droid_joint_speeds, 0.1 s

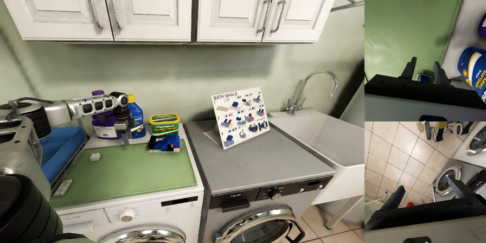R joints -10 106 31 135 -65 92 -129, 279 -292 1087, 0 0 -100, 0 100 0, 110. L joints 89 82 -97 71 93 -83 -60, 390 586 940, 0 0 -100, 75 66 0, 44. Torso joints 435. Base. Head 36 29. Camera 114 53 1335, 71 52 -48, 59 -81 0

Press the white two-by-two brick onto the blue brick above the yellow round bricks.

[-0.01, 0.01, 0.00, 0.00, 0.00, -0.01, 0.00, 0.00, -0.08, 0.42, 0.06, -0.03, 0.02, 0.01, -0.32, 0.60, 0.000, 0.000, 0.000, 0.00, 0.00, 0.00]
